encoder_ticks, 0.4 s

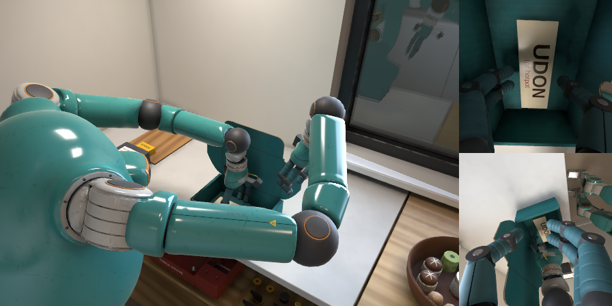R joints 71 60 -39 92 94 -100 -134, 496 -225 230, -3 26 -97, -100 1 4, 32, tips 0 -25 146, 12 24 147, -12 24 147. L joints 78 18 -65 78 67 -92 88, 457 -41 49, 0 1 -100, -96 -28 -1, 62, tips 0 40 146, 12 -38 147, -12 -39 147. Torso joints 475. Base. Camera -120 -719 847, 52 64 -56, 78 -63 1
2861,2734,1608,3091,3121,910,522,32,0,-25,146,12,24,147,-12,24,147,2935,2249,1307,2930,2814,1002,3047,62,0,40,146,12,-38,147,-12,-39,147,475,0,0,2048

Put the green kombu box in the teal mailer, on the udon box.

2861,2734,1609,3091,3121,910,523,33,0,-26,145,12,23,146,-12,24,147,2944,2363,1356,3108,2871,917,3074,106,0,65,146,12,-63,147,-12,-63,147,475,0,0,2048
